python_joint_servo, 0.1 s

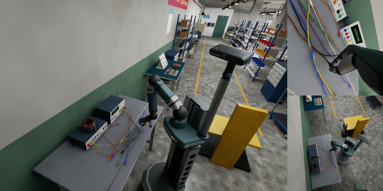R joints 61 52 142 -55 -33, 230 -323 54, -22 -27 -94, 81 -59 -2, 0, tips 15 36 125, 16 58 126, 7 45 63. Torso joints 747. Base. Camera 698 741 1108, -33 -79 -51, -94 34 8
arm.servo_j([1.072, 0.907, 2.479, -0.953, -0.570])
arm.gripper.move(0.000)
arm.move_thumb(0.015, 0.036, 0.125)
arm.move_index(0.016, 0.058, 0.126)
arm.move_middle(0.007, 0.045, 0.063)
torso.move(0.747)
base.move(0.000, 0.000, 0.000)

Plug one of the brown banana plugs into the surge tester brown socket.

arm.servo_j([1.069, 0.875, 2.473, -0.901, -0.603])
arm.move_thumb(0.016, 0.045, 0.122)
arm.move_index(0.018, 0.048, 0.123)
